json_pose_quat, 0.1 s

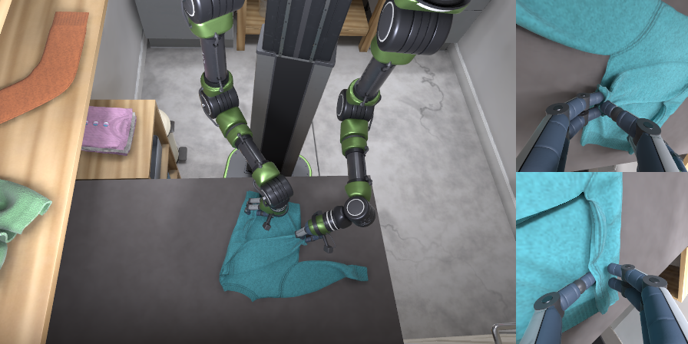R 345 -39 29, -4 -51 -86, -6 -86 51, 16, tips 0 -17 145, 12 16 146, -12 16 147. L 412 139 67, 9 -23 -97, 33 -91 25, 0, tips 0 6 144, 12 -7 146, -12 -7 146. Base. Camera 734 -39 1186, -42 -1 -91, -17 98 7
{"right": {"position": [0.345, -0.039, 0.029], "rotation": [0.266, 0.963, -0.033, -0.009], "gripper": 0.016, "thumb": [0.000, -0.017, 0.145], "index": [0.012, 0.016, 0.146], "middle": [-0.012, 0.016, 0.147]}, "left": {"position": [0.412, 0.139, 0.067], "rotation": [0.122, 0.977, 0.174, 0.023], "gripper": 0.000, "thumb": [0.000, 0.006, 0.144], "index": [0.012, -0.007, 0.146], "middle": [-0.012, -0.007, 0.146]}, "base": [0.000, 0.000, 0.000]}

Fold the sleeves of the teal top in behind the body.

{"right": {"position": [0.346, -0.030, 0.030], "rotation": [0.231, 0.972, -0.033, -0.008], "gripper": 0.017, "thumb": [0.000, -0.017, 0.146], "index": [0.012, 0.016, 0.147], "middle": [-0.012, 0.017, 0.146]}, "left": {"position": [0.413, 0.139, 0.067], "thumb": [0.000, -0.001, 0.141], "index": [0.012, 0.000, 0.143], "middle": [-0.012, -0.002, 0.143]}}
